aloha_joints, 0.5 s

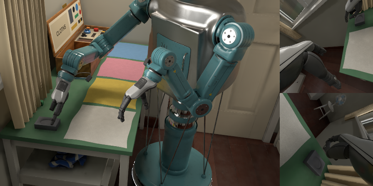R joints 49 22 -41 87 27 -65 -14, 620 -148 796, 26 -26 -93, 70 72 0, 0, tips 33 78 94, 29 110 122, 5 40 64. L joints 19 -8 -22 135 -18 -110 10, 431 116 879, 0 0 -100, -100 0 0, 96, tips 15 12 123, 21 -106 124, 4 -106 125. Torso joints 250. Base. Camera 1007 787 1493, -57 -64 -52, -77 63 7
[0.337, -0.143, -0.383, 2.352, -0.315, -1.922, 0.174, 1.00, 0.015, 0.012, 0.123, 0.021, -0.106, 0.124, 0.004, -0.106, 0.125, 0.847, 0.382, -0.715, 1.527, 0.479, -1.126, -0.244, 0.00, 0.033, 0.078, 0.094, 0.029, 0.110, 0.122, 0.005, 0.040, 0.064, 0.250, 0.000, 0.000, 0.000]

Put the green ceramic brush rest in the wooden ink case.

[0.337, -0.143, -0.383, 2.352, -0.315, -1.922, 0.174, 1.00, 0.015, 0.012, 0.123, 0.021, -0.106, 0.124, 0.004, -0.106, 0.125, 0.847, 0.382, -0.715, 1.527, 0.479, -1.126, -0.243, 0.94, 0.017, -0.004, 0.125, 0.021, 0.106, 0.124, 0.004, 0.104, 0.126, 0.250, 0.000, 0.000, 0.000]
